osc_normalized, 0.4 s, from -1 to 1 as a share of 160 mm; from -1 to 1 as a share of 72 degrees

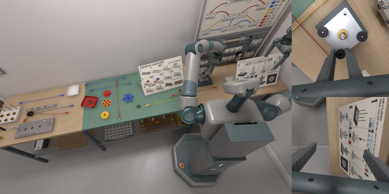R 487 -464 345, 0 0 -100, 100 1 0, 128. L 604 -95 164, 0 0 -100, 94 -35 -1, 25. Base. Camera -381 449 1192, 58 6 -82, -1 -100 -8

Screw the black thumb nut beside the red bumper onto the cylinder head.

[0.000, 0.000, 0.000, 0.000, 0.000, 0.000, -0.99, 0.000, 0.005, -0.003, -0.002, -0.001, -0.080, 1.00, 0.000, 0.000, 0.000]
